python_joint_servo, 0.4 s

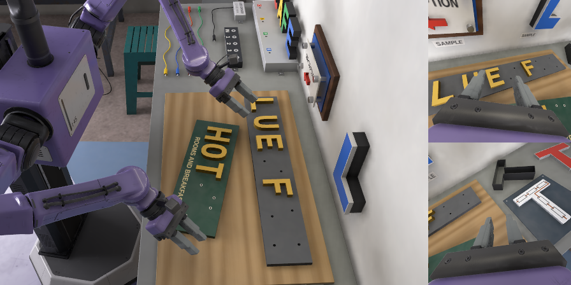R joints 161 66 13 130 33 64 70, 540 -350 148, 72 -20 -66, -28 -96 -1, 29. L joints 147 21 24 117 25 29 116, 613 127 172, 80 -22 -55, -26 -97 0, 62. Torso joints 672. Camera 658 -856 1063, -10 67 -73, 99 16 1
right.servo_j([2.813, 1.148, 0.219, 2.270, 0.568, 1.111, 1.223])
right.gripper.move(0.029)
left.servo_j([2.570, 0.361, 0.423, 2.048, 0.433, 0.502, 2.026])
left.gripper.move(0.062)
torso.move(0.672)

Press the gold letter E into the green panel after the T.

right.servo_j([2.930, 1.195, 0.111, 2.236, 0.601, 1.088, 1.141])
right.gripper.move(0.030)
left.servo_j([2.424, 0.034, 0.414, 1.807, 0.907, 0.611, 1.981])
